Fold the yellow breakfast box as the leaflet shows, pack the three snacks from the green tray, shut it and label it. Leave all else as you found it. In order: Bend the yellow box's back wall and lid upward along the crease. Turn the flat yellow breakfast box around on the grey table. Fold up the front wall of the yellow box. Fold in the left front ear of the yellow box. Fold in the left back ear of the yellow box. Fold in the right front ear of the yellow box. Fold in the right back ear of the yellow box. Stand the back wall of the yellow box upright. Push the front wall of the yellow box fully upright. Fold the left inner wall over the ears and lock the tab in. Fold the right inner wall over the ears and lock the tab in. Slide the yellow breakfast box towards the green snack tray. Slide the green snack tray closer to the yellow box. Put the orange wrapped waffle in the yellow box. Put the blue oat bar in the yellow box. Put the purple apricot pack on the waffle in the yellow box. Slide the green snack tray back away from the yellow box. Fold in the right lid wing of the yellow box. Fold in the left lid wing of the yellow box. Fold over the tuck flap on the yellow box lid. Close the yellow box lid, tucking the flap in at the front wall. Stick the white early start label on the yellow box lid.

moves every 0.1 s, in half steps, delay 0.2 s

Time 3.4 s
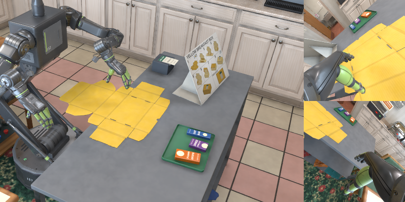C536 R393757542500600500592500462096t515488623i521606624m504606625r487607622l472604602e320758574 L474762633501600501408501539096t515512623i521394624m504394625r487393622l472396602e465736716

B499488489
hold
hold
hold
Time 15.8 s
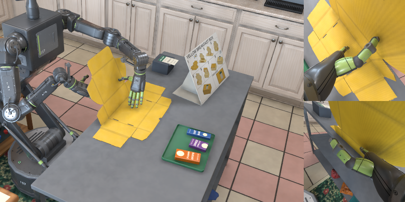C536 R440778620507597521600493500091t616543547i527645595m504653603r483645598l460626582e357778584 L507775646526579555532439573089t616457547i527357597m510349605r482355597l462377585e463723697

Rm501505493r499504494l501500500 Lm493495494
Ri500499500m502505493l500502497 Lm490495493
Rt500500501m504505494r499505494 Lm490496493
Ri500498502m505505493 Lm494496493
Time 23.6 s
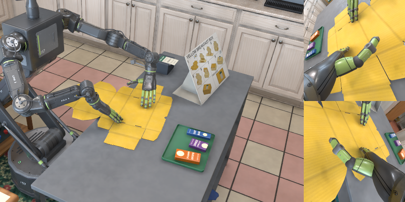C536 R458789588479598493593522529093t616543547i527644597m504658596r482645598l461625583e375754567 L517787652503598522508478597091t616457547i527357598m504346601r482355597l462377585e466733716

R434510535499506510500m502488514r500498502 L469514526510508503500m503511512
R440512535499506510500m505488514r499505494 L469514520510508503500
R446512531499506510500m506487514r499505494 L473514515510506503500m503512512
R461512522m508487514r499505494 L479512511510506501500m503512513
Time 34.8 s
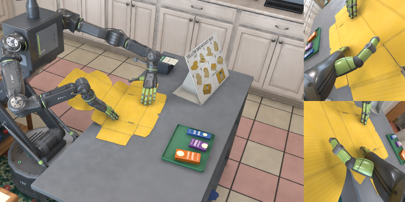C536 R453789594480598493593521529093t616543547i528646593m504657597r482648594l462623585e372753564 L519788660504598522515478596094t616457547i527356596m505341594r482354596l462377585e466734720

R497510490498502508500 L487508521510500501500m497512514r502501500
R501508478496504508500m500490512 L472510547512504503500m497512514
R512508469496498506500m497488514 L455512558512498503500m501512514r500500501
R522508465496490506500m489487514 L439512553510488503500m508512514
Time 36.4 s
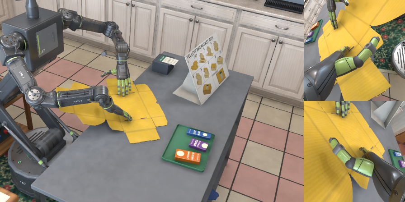C536 R475789584486598486575520563092t616543547i527644596m501657598r483644598l462623585e394745575 L474788676494598520476479595092t616457547i527357597m500343597r482355598l462377585e455740763

R523506521496482508500m508490510r499501500 L438512491510488505500m513508510
Rm500487514 L464512496m513504506r502499500
R498510506m490488513 L484512501m513501501r501500500
Rm487491510 Lm513498497r499500500
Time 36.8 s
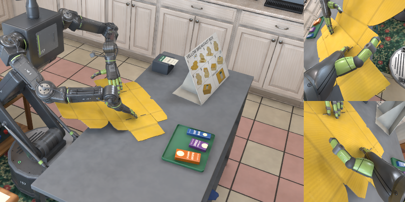C536 R482789588487598485567520571091t616543547i527644596m514655599r483645597l462623585e401741580 L462788673492598519465480591092t616457547i527357597m499343598r483355598l462377585e454742762

Rm487492509r500501498 Lm513497495
Rm487493507 L494484500m512497495r498501501
Rm487494506r500502497 L500444496i501500500m506500499r500503503
R498514498494502508500m487494506r500504495 L527436479506500502500m496503504r501503503e528472465
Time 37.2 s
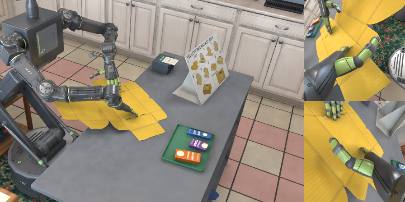C536 R482788589488598485565519573090t616543547i527644596m508653603r482645598l462623585e401741580 L460788674491598520465478591094t616457547i526356596m511339592r481353595l462377585e455742761

L558462459502496502500m491503506r501500500e529482451
Rm495492508r500503497 L577488446500494500500m491502504
Rm502490511r500499500 L583498442500492498500
Rm508491510r500498502 L583502442498492498500m498502502
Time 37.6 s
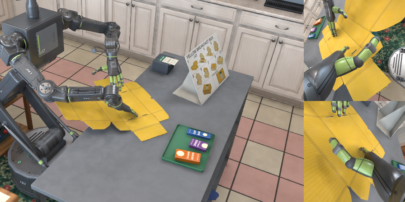C536 R482789589488598485565519573091t616543547i527644596m498655600r482648594l462623585e401741580 L469778668489597522464475590092t616457547i527357597m508343598r482356598l462377585e460738752

Rm513490510r500498502 L585504442498492498500m499501501
Rm513490510 L585502442498490496500
R492510500m513489510 L585502440498490494500m500497496
Rm511487512 L583502442496492496500
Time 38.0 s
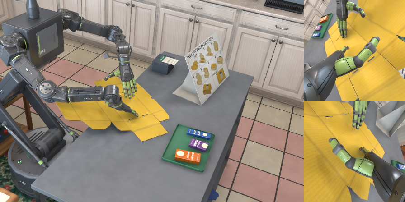C536 R483789589488598485566519572091t616543547i527644596m504655600r482646596l462623585e401741580 L487779656488597521459476588090t616457547i527357597m505347603r482355598l462377585e464738737

Rm507487512 L585502442496492496500m500497496
Rm500489511 L585502442498492496500
Rm495490510 L585502440498492496500
Rm490492509 L566518455498492496500
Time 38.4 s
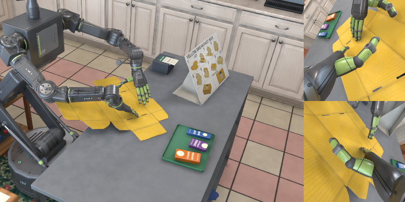C536 R483788589487598485567519572091t616543547i527644596m510654601r482645597l462623585e401741580 L505780644488597519453477585091t616457547i527357597m505345601r482355598l462377585e466736719

Rm487493508 L539540478500496496500
R490486501494500508500m487494506 L512548505504498498500
R488448505494504508500m488492508 L495538522508500502500
R475438525496512506500m495492508 L489524523508500502500m499498496
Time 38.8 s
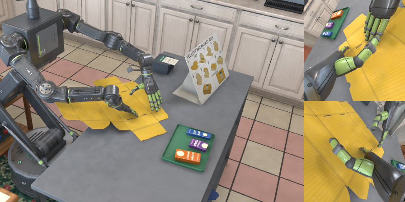C536 R482789589487598485566520573091t616543547i527644596m505655600r482645597l462623585e401741580 L517784636487597519450477583091t616457547i527357597m505345601r482355598l462377585e464733706

R451460552498522502500m505501500 L491520518m498498497
R430490568500528500500m509505496e444536465 Lm497499498r500502502
R424498576502532498500m508506494 Li499502503m496500501r500504505
R426502582502534500500m505503496 Li499503505m495503504r500506508
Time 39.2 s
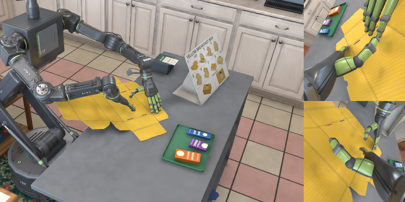C536 R476780594484597484571523566088t616543547i527644596m496647608r482645597l462623585e397742576 L516788638488597520450477583095t616457547i527356595m505339592r482353595l462377585e464736708

R430504584502534500500 L495512510i499505506m495505507r500508510
R434510583502532500500 L495512510i499506507m497511515r501511511
R440524575504528500500 Li500498498m500512514r501504504
R451536554502520502500 Li501495494m502512514r501499498
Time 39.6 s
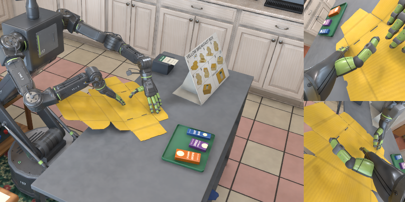C536 R460780611482598488585522548090t616543547i527644596m504653602r482645597l462623585e387750571 L516788638489597520450477583094t616457547i526356597m502339592r482354597l462377585e464736709

R465540522500510506500 Li502495494m505512514r502498497
R476532495498500506500 L502516530512504507500i502496494m506512514r501499497
R483516471496492504500 L518518569516516507500i500499498m507512514e505488516
R488508459496488504500m499496505 L527518600516526507500i499502502m505512514r499500500
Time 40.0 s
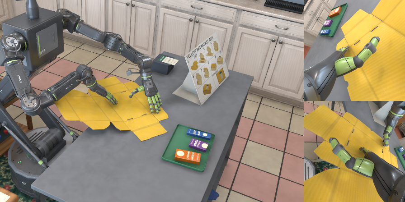C536 R449788622479597492591523534091t616543547i527644596m504655600r482645597l462623585e381757572 L516788639489598519450478584095t616457547i527354594m504341595r483355597l462377585e464736709

R494506458498486504500m496493509 L527518606514530507500i499503504m499512514r498504506
R498506462498484504500m493492509 L519518599512532509500m491511515r497504506
R498506462498484506500m490491510 L515518593512532509500i499504506m487512515r496505506
R500506462498484506500m490489512 L511520593512530509500i499506507m487512515r495505506
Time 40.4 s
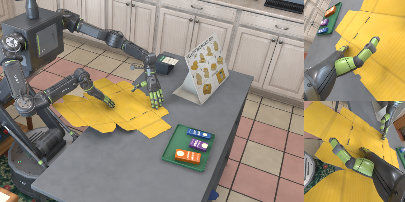C536 R447789614481598489588522543092t616543547i527644596m507657597r482645597l462623585e376755568 L522788655494597524467476591095t616457547i527354594m510340592r484355596l462377585e466735720

R500506462498484506500m494490511 L505520592512530509500i499507507m487512514r495506507
R502506464496484506500m500488513 L491520590514520507500i500503503m493512514
R504506464496484506500m507488514 L468520584514502507500i501502502m501512515r499506506
R506506466498484506500m513487514 L448520579514486507500m512511515r502502502
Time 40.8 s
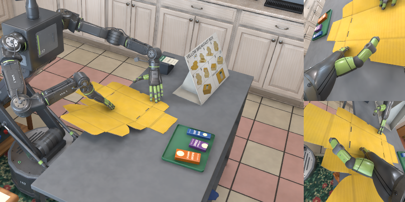C536 R448789607483598487582522554092t616543547i527644596m497657597r482645597l462623585e374753565 L524788671499597524491476597093t616457547i526357598m495341594r480355597l462377585e466736730

R506506468498484506500m513487513 L438520577514480507500i501502502m513511515r504498498e479510595
R508506470496484506500m512487513 L430520570516482507500i500502501m513511514r505499497
R510508470496484506500m506487513 L425520564514482509500i499501501m513511514r505498497
R512508471496484506500m496488513 L421520560514482509500i498501501m513510513r502496494
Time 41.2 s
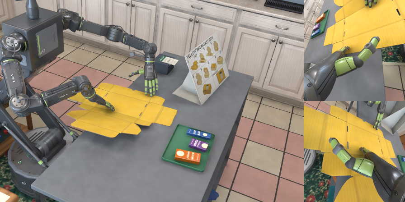C536 R450788601485598485575521563091t616543547i527644596m511655600r482645597l462623585e374751564 L514788684497597523483476596093t616457547i528357597m502341594r483353596l462377585e461738751

R513508473496484508500m487487513 L415520556514484509500i497500501m512510512r498496494
R513508479496486508500 L426520544514488509500i496500501m508510513r494496494
R507510486m487488512 L457518526i497501502m503510513r494497494
Rm487489510 L481518513m498511515r496497496
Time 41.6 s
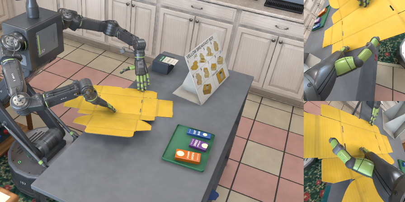C536 R453788596487598484567520572090t616543547i527643597m511653602r482645597l462623585e376749565 L499788694492597522471476593094t616457547i526356596m509340593r485352594l462377585e453738767

Rm487491509 Li501504504m493511514r499500500
Rm487492508 Li504502502m490511515r501502502
Rm487493507 L494500508i507500500m489512515r502504505
Rm491492507 L496464508i509502501m489512514r502504505
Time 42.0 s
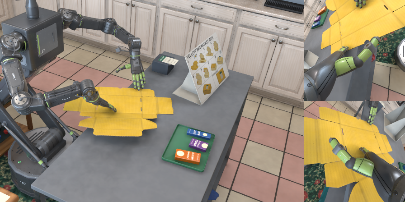C536 R454788596488598484564520574090t616543547i527644597m504653602r482645597l462623585e377749565 L496788695491597522470476592095t616457547i524355596m506339592r480350591l462377585e452737768

R500508492494504506500m496492508 L504442492512498505500i505502501m493512515r502504505
Rm502494506 L518446461506492502500i498501501m501508509r501502503
Rm507493507 L531468434502490500500i495499500m507500500r500501501
Rm511493507 L538488418500488498500m508496496
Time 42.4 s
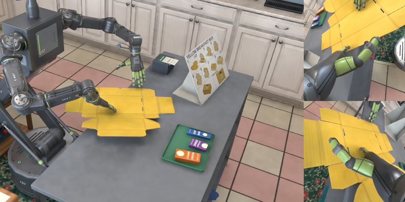C536 R454788596488598483564520574091t616543547i527644597m498654601r482645597l462623585e377749565 L496781695490596526471472591088t616457547i532357597m495350606r482355597l462377585e454735767

Rm512490510 L541500412498486496500m505494494r500500499
Rm511489511 L541504412496486496500i499500500r500499499e526502417
Rm508490510 L541504414496486496500m501499498e525494413
Rm503491510 L543502412496486496500m501499498
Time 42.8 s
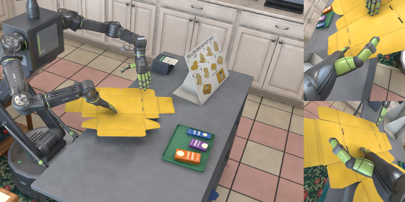C536 R455789595488598483566521572091t616543547i527644597m506655599r482645597l462623585e377749565 L504778679488596524462473589090t616457547i528356597m503348604r482356598l462377585e461736751

R492508500m497492509 L543502410496486496500m501497496
Rm492493509 L543504410496486494500m500495493
Rm489492509 L543506412496486494500m500495494
Rm488489511 L545508412494486496500
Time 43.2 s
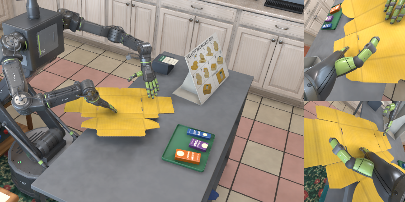C536 R454788595488598483566521572091t616543547i527644597m508655600r482645597l462623585e376749564 L515779658487597521452475584090t616457547i527356597m505347603r482355597l462377585e466734726

Rm489492508 L538518428496488496500m500498497
Rm491494506 L518538463500494498500m500501500
Rm496495505 L502548498504498500500m500502502
Rm502497503 L489542519506500502500m500502502
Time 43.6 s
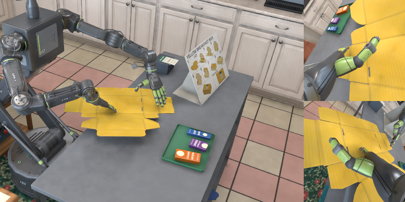C536 R454788595488598483565520573091t616543547i527644597m501655601r482645597l462623585e376749564 L523781642487598518444478580092t616457547i527356597m504344599r482355597l462377585e465731708

R498506492494500508500m507498502 L490526540508500502500m500503504
R497508478494496508500m512496505 L498522572512500505500m499509511
R501508472496490508500m513491510 L509520597514506505500i499501501m499510513r500502503
R509506472496488506500m511487514r500499501 L518520609512522507500i498501501m496512515r498504505
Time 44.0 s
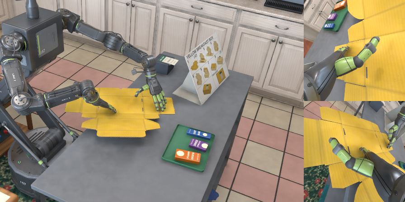C536 R454789594487598482565522573092t616543547i527644597m501657597r482645597l462623585e377749564 L522788643487597520444476579094t616457547i527355596m505340593r483354596l462377585e464734708

R517506479496488506500i500499502m506488514r500497504 L522520607512532509500i497501500m492512514r496505505
R521506479494488506500i500499501m498488514r499495506 L519520603512530509500i497502502m489512514r495502501
R521508481494486506500m489488514r497494507 L513520601511528511500i498504504m488512514r494501501e502490534
R523508481494488506500m487488514r495494507 L509520599511530511500i500506506m490512514r496504503
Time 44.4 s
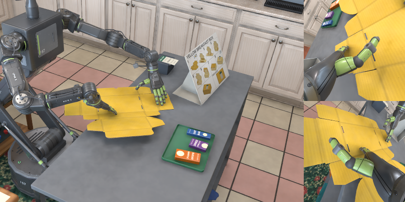C536 R456789590488598482559522578093t616543547i527644596m513657596r484646596l462623585e379748565 L526788661492597523457476587095t616457547i526355594m506340592r483354596l462377585e466736721

R525510483494488506500i500501499m487487514r495494506 L505518596512532509500i502507509m496512515r500506506
R525512485494488506500m487487513r498496504 L499520590512530509500i504505507m504511515r504504505
R523512485492490506500m487487512r502498502 L489520588512524509500i505505506m513511514r508506507
R523512485492490506500r506501499 L472520583i504506506m513511514r510506507
